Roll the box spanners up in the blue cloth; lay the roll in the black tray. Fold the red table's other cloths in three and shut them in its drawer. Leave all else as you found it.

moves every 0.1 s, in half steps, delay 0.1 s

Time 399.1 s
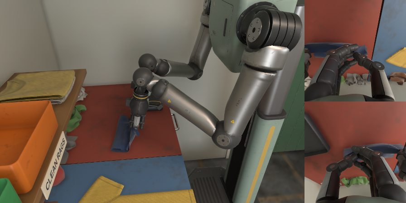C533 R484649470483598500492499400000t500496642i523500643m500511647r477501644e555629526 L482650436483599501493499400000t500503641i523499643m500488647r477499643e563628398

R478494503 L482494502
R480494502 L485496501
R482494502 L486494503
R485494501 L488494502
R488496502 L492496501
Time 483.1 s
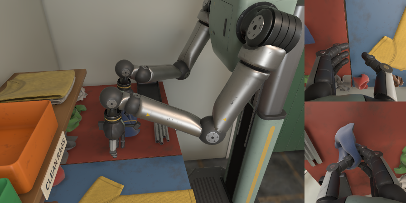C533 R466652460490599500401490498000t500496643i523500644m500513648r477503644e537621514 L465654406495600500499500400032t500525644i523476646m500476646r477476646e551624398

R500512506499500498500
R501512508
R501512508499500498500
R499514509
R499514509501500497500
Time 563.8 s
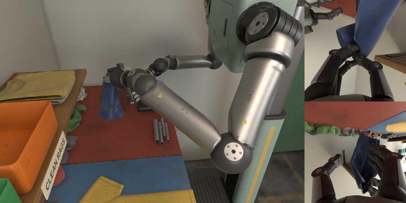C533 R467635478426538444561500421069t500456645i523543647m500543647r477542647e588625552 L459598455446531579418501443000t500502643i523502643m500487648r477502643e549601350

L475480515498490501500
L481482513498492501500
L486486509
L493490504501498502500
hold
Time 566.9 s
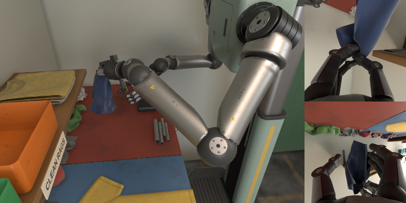C533 R467635478426538444561500421069t500456645i523543647m500543647r477542647e588625552 L452593458440531574423500437000t500502643i523502643m500487648r477502643e542601355

hold
hold
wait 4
R501498496t500501500i500499500m500499500
R499496492t500502500m500498500r500498500
R497496486m500499500r500499500
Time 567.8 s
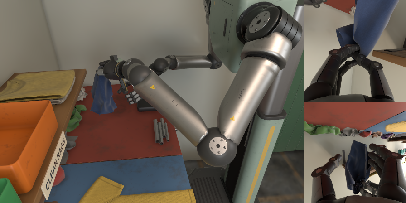C533 R467635477426538444561500421069t500456645i523543647m500542647r477542647e588625552 L452593458440531574423500437000t500502643i523502643m500487648r477502643e542601355

R499496484500498500500t500507500i500497500m500497500r500496500
R498496482500496500500t500502500r500497500
R498496482t500505500i500495500m500495500r500495500
R498496480500498500500t500504500i500495500m500495500r500495500
R498494480500498500500t500505500i500495500m500495500r500495500 L503498501
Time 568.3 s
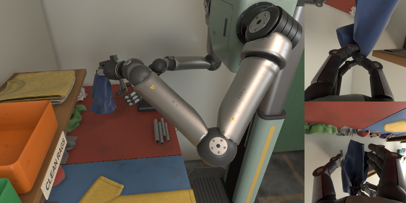C533 R466635473428538442562500422062t500460645i523540647m500539647r477539647e586627549 L452593458440531574423500437000t500502643i523502643m500487648r477502643e542601355

R498494480500496500500t500505500i500495500m500495500r500495500
R498496480i500498500m500498500r500498500
R496494480500498500500t500501500i500499500m500499500r500499500
R496494480500498500500t500504500i500496500m500496500r500496500
R496498480500496500500t500505500i500495500m500495500r500495500
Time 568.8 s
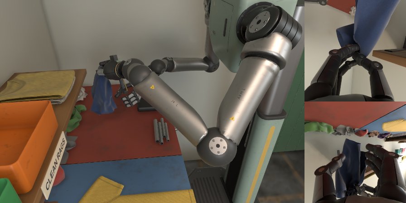C533 R465634467429538441564500423051t500465645i523534647m500534647r477534647e582628546 L452593458440531574423500437000t500502643i523502643m500487648r477502643e542601355

R494500481t500505500i500494500m500495500r500495500
R492500482t500505500i500494500m500495500r500495500
R491502484t500505499i500497499m500497499r500497499
R487506485t500502500i500498500m500498500r500499500
R487508485t500504500i500496500m500496500r500496500
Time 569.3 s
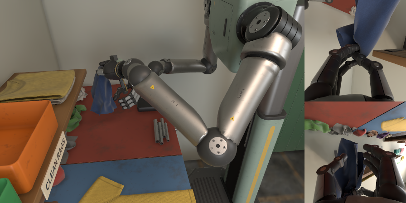C533 R462634462430538439565500424039t500471645i523528647m500528647r477527647e578629543 L452593458440531574423500437000t500502643i523502643m500487648r477502643e542601355

R487506487t500504499i500498500m500498500r500498500
R489504491t500509498i500495499m500496499r500495499
R491504492t500502500i500498500m500498500r500498500
R494504494t500503500i500498500m500498500r500498500
R497502497t500507498i500495499m500495499r500496499
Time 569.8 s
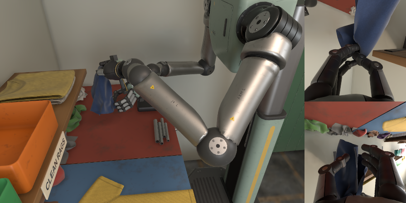C533 R459636458430538439566500424029t500477644i523523646m500524646r477523646e574629540 L452593458440531574423500437000t500502643i523502643m500487648r477502643e542601355

Rt500499500i500499500m500499500r500499500e499502492
Ri500501500
Rr500502501
Rt500497501
hold
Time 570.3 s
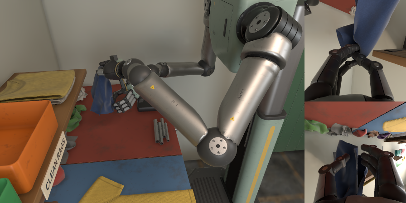C533 R458636458430538439565500424028t500476644i523523646m500522646r477523647e574630539 L452593458440531574423500437000t500502643i523502643m500487648r477502643e542601355

R502498499t500500501i500499500m500499500r500498500
R499500498t500501500i500499500r500499500
R497502499t500506498i500497499m500497499r500496499
R499502498t500503500i500498500m500498500r500497500
R499502498t500500501i500501500m500501500r500499500
Rt500505499i500498500m500498500r500498500
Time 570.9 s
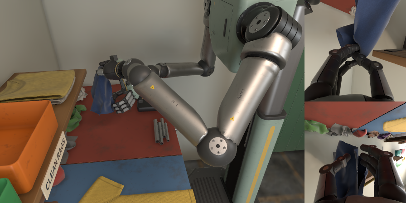C533 R457637457430538439566500424023t500479644i523521646m500520646r477520646e574630538 L452593458440531574423500437000t500502643i523502643m500487648r477502643e542601355

R502498499t500500501i500500501m500500501r500499500
Rt500503500i500496500m500496500r500497500
Rt500502500i500496500m500496500r500496500
Rt500503500i500495500m500496500r500497500
Rt500504499i500498500m500498500
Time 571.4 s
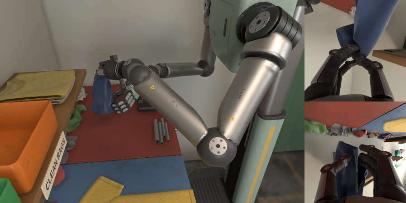C533 R457637457430538439565500424017t500482645i523517646m500516646r477516646e574630538 L452593458440531574423500437000t500502643i523502643m500487648r477502643e542601355

Rt500501500
Rt500502500i500499500m500499500r500499500
Rt500506498i500496499m500496499r500496499
R502500499t500502500i500497500m500497500r500498500
Rt500502500i500499500m500499500
Rt500507498i500497499m500497499r500497499
Rt500500501i500498500m500498500r500498500
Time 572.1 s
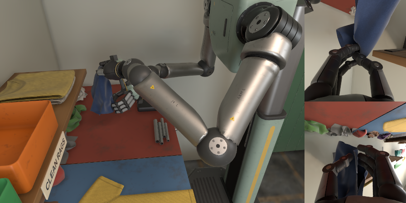C533 R457637457430538439565500424009t500487644i523514646m500513646r477513646e574630538 L452593458440531574423500437000t500502643i523502643m500487648r477502643e542601355

Ri500500501m500500501r500501500
Rt500502499i500498500m500498500r500498500
Rt500500501i500499501m500499501r500499501
Rt500503499i500498499m500498499r500499500
Rt500508497i500496498m500496498r500496499
Rt500501501i500497500m500497500r500498500
R504498499t500502502i500497501m500497501r500496501
Rt500501502r500497501
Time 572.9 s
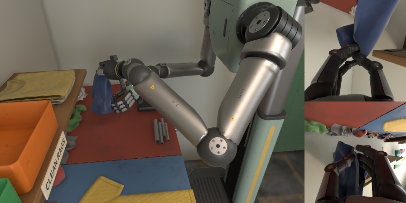C533 R457637457430538439565500424001t500491644i523509646m500510646r477509646e574630538 L452593458440531574423500437000t500502643i523502643m500487648r477502643e542601355

Rt500503501i500496500m500495500r500496500
Rt500505500i500495500m500494500r500494500
Rt500506500i500495500m500493499
Rt500503499i500495500m500494499r500495500
Rt500506497i500498499m500493497r500498499
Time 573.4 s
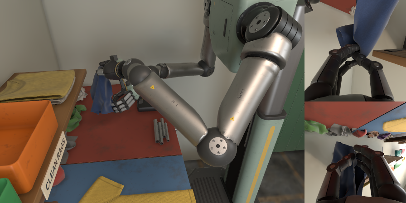C533 R457637457430538439565500424000t500491646i523505647m500509649r477504647e574630538 L452593458440531574423500437000t500502643i523502643m500487648r477502643e542601355

Rt500513494i500495498m500489496r500495498
Rt500519490i500493496m500486494r500492496
Rt500521489i500493496m500485493r500492496
hold
Ri500498499m500483493
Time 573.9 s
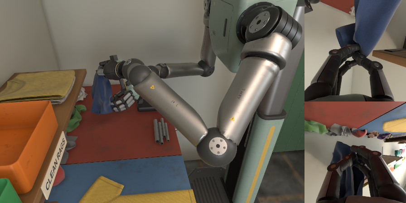C533 R457637457430538439565500424000t500494646i523497643m500511649r477496644e574630538 L452593458440531574423500437000t500502643i523502643m500487648r477502643e542601355

hold
hold
hold
hold
hold
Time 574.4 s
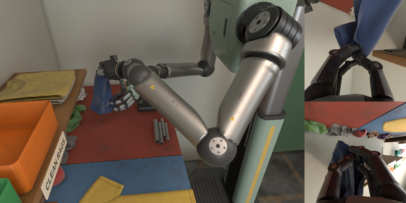C533 R457637457430538439565500424000t500495645i523495642m500512649r477494643e574630538 L452593458440531574423500437000t500502643i523502643m500487648r477502643e542601355

hold
hold
hold
hold
hold
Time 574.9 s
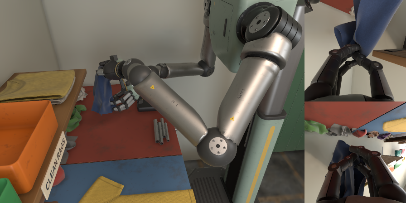C533 R457637457430538439565500424000t500496645i523495642m500512649r477494643e574630538 L452593458440531574423500437000t500502643i523502643m500487648r477502643e542601355

hold
hold
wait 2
R503494508 L503500497
R503490514 L504504492
R504486518501502502500 L507504489499498498500
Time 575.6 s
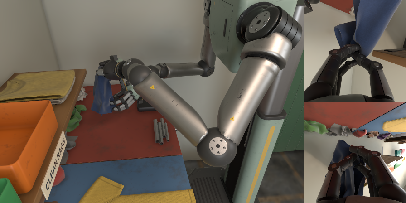C533 R457637457430538439565500424000t500496645i523495642m500512649r477494643e574630538 L452593458440531574423500437000t500502643i523502643m500487648r477502643e542601355

R504484518501504502500 L509504489
R505482522500504500500 L508506487500498500500
R504480524500504500500 L508508485500498500500
R504480526 L510508484
R504480526500504500500 L510506484500498500500
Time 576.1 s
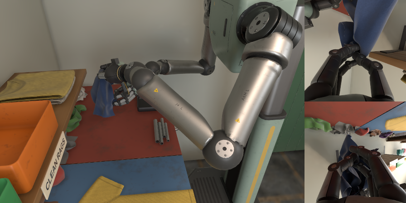C533 R458633463428538442563500423000t500496645i523495642m500512649r477494642e575629541 L453595454439532573424500436000t500502643i523502643m500487648r477502643e546601352

R504480524 L510506484
R504478524498504501500 L510508484498498501500
R504478524 L508508485
R503478522500504500500 L508506485499498498500
R501476523501504502500 L510506484499496498500
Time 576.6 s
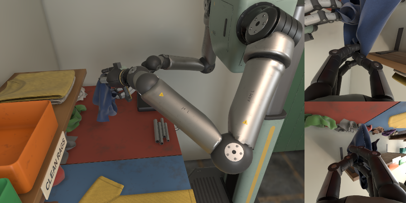C533 R459628469426537443561500421000t500496645i523495642m500512649r477494642e576628545 L455598450438532571425500434000t500502643i523502643m500487648r477502643e550601349

R501476521500504500500e499500504 L510508484
R501476521500504500500 L510508484500498500500
R501476521500504500500 L510506484
R501476523500504500500 L510506484500498500500
R501474521500504500500 L508508485
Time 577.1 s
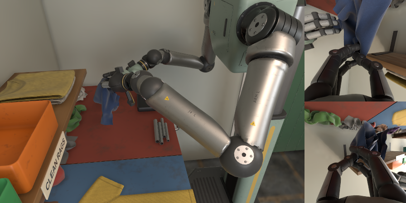C533 R458622475424537447558500418000t500496645i523495642m500512649r477494642e576628548 L457600445437533570426501433000t500502643i523502643m500487648r477502643e555600346

R501476521500504500500 L510508484500498500500
R501476521500504500500 L509506482
R501476521501504502500 L510506484497498499500
R501476521500504500500 L510508484497496499500
R502478520500504500500 L508506487
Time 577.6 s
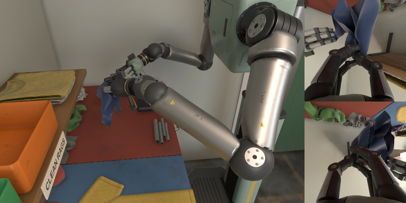C533 R458615481422537450554501416000t500496645i523495642m500512649r477494642e573626552 L459603440435534568427500431000t500502643i523502643m500487648r477502643e560599342

R502480518 L506506487
R503482514500502500500 L507504489
R502486512 L506504492500498500500
R501492508 L504502494
hold
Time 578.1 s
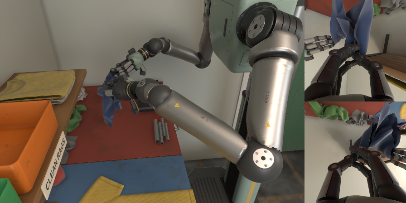C533 R458611485421537452552500415000t500496645i523495642m500512649r477494642e572625555 L460604437434534567428500430000t500502643i523502643m500487648r477502643e563598341

L503498501
hold
hold
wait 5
R503498501 L502498499
R503496503 L503498497
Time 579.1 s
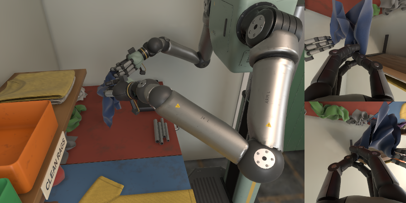C533 R458610485421538452552500415000t500496645i523495642m500512649r477494642e571625556 L461604437434534567429500430000t500502643i523502643m500487648r477502643e563598341

R502496506 L502498493
R502494506500502500500 L504498492
R502494506 L503498491500498500500
R502494506 L503496489
R503494508 L503496489
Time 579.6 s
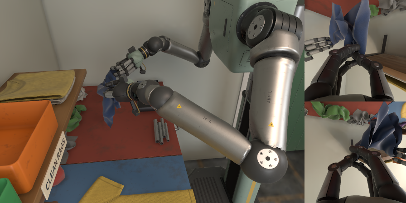C533 R458609487421538452552500414000t500496645i523495642m500512649r477494642e571624557 L461604434434534567429501429000t500502643i523502643m500487648r477502643e564597339

R503494508498502501500 L503496491500498500500
R503494508 L503498491
R503494508 L503498491
R503494508 L503498489
R503494508 L503498489498498501500
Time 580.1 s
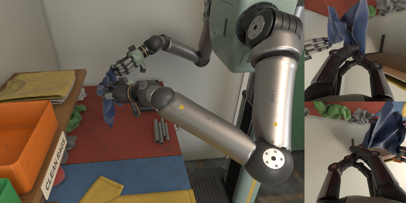C533 R458608488420537453551500414000t500496645i523495642m500512649r477494642e571624558 L461604432433534566430501429000t500502643i523502643m500487648r477502643e566596338

R503494508500502500500 L503496489
R503494508 L503496491501498502500
R502494506 L505496490
R502494506 L505498490500498500500
R503494508500502500500 L503498489
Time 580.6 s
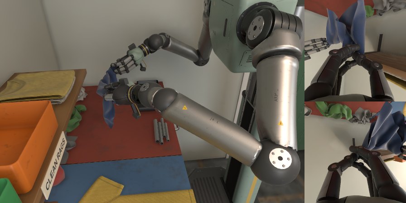C533 R458607490420537453550500413000t500496645i523495642m500512649r477494642e570623559 L461603429432534565431500428000t500502643i523502643m500487648r477502643e568594336

R503494508 L503498489
R501494508 L503498489
R501494508 L503498491500498500500
R503494508500502500500 L501496491
L502496493
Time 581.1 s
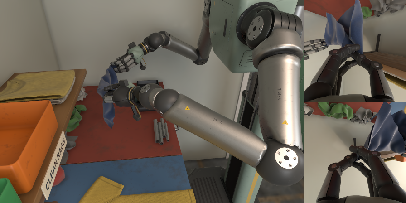C533 R457606492419537454549500413000t500496645i523495642m500512649r477494642e570622561 L462603426431534564432500427000t500502643i523502643m500487648r477502643e570593335

R504496505 L503498495
L503498497
hold
hold
hold
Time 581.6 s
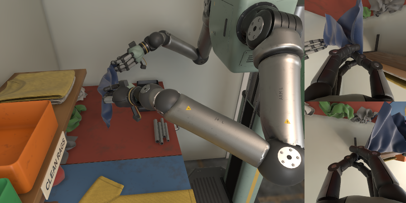C533 R458605493419537455549500413000t500496645i523495642m500512649r477494642e570622561 L462603424431534564432500427000t500502643i523502643m500487648r477502643e570592334

hold
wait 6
R501506497 L501496508
R502514493e512510479 L497490518501500502500
R503522491500498500500e518512477 L494486525501502502500
R504524488501496502500 L493484530501504502500
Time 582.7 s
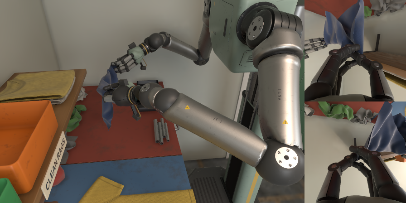C533 R458607492419537455549500413000t500496645i523495642m500512649r477494642e571623559 L461602426431534564432500427000t500502643i523502643m500487648r477502643e569593335

R504530486500496500500 L492482534501506502500
R505532484500496500500 L491482537503506501500
R505532484 L490480539503504501500
R505532484500496500500 L492480539501504502500
R505532484 L492480539501506502500
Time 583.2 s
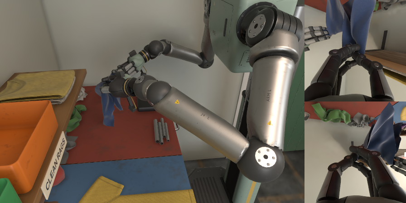C533 R458616487421538452552500415000t500496645i523495642m500512649r477494642e577625554 L458597436434532568429500430000t500502643i523502643m500487648r477502643e559597341

R503534484500496500500 L490480539
R503534484498496501500 L492480539503504501500
R505534484500496500500 L492480539503506503500
R505532484501496502500 L491480537
R505532484 L491480537501504502500
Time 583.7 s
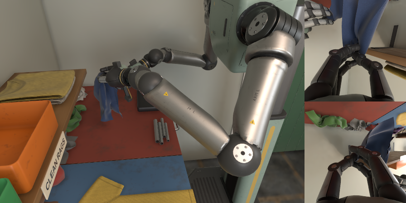C533 R459625483423537449555500416000t500496645i523495642m500512649r477494642e580626551 L455593445436530571426500433000t500502643i523502643m500487648r477502643e552599346

R505530484500496500500 L492482534501504502500
R504526486 L494484532501506502500
R503520489500498500500 L494486527503504501500
R505518490500498500500e504504486 L496490520
L499492511
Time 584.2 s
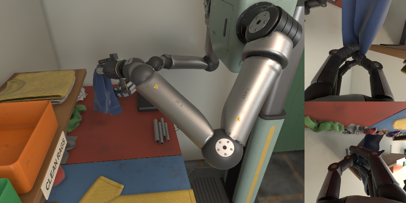C533 R460633478424537447558500418000t500496645i523495642m500512649r477494642e583627547 L452589455439528574423500436000t500502643i523502643m500487648r477502643e543600353

hold
hold
hold
hold
hold
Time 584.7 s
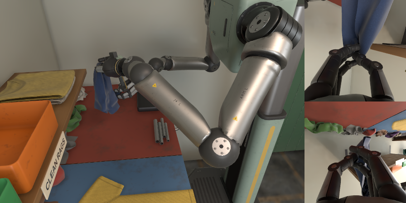C533 R460634478424537446558500418000t500496645i523495642m500512649r477494642e583627547 L452588456439528574423500436000t500502643i523502643m500487648r477502643e543600353

R503500501t500515491i500501500m500482493r500501500
Rt500510495i500503502m500485495r500504502 L503498501
R505502503500498500500t500499499i500510504m500493497r500511504
R505502503t500498500
R503502503t500494500i500510502m500496496r500511502
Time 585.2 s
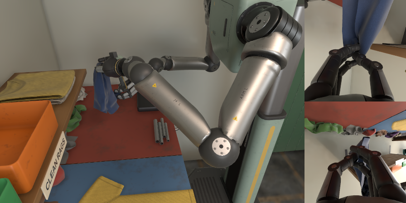C533 R460635478425537446558500419000t500495645i523500645m500512649r477500645e583627548 L452588456439528574423500436000t500502643i523502643m500487648r477502643e543600353

R503500503t500496500i500504501m500493496r500505501
R505500503t500494500i500505501m500497497r500506501
R505500503500498500500m500497498r500503500
R505502503t500493500i500506500m500502499r500505500
R507502502t500498500i500503500m500503501r500502500
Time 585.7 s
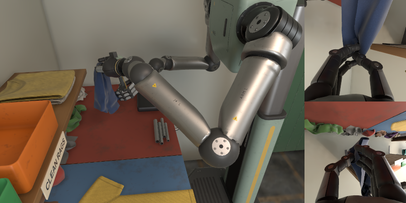C533 R461635478425537445559500419001t500489645i523508647m500507645r477508646e584627549 L452588456439528574423500436000t500502643i523502643m500487648r477502643e543600353

R509502501t500496500i500505500m500507501r500505500
R511500503t500499500i500503500m500505501r500503500
R514502504500498500500t500496500i500505500m500507501r500506500
R516504503t500499500i500502500m500502500r500502500
R516504503t500496500i500505500m500505500r500505500
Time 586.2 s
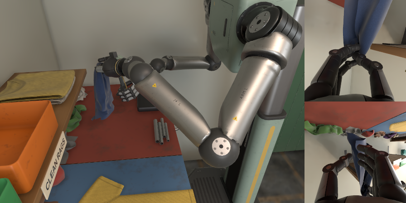C533 R463636479426538444560500420013t500484645i523514647m500515646r477514646e586626550 L452588456439528574423500436000t500502643i523502643m500487648r477502643e543600353

R516502503t500498500i500502500m500501500r500502500
R516502505t500495500i500505500m500505500r500505500
R516502503500498500500t500498500i500501500m500501500r500501500
R516504503t500495500i500504500m500505500r500504500
R514504504t500493500i500507500m500507500r500507500
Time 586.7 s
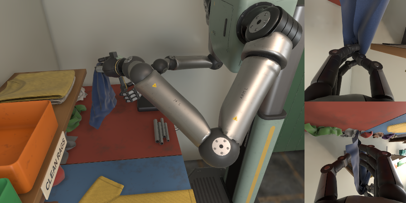C533 R467637480426538444560500420020t500480645i523519647m500518646r477518646e589625551 L452588456439528574423500436000t500502643i523502643m500487648r477502643e543600353

R509502503t500490500i500510500m500510500r500510500
Rt500489500i500511500m500511500r500511500
Rt500488500i500512500m500512500r500512500
Rt500489500i500511500m500511500r500511500
hold
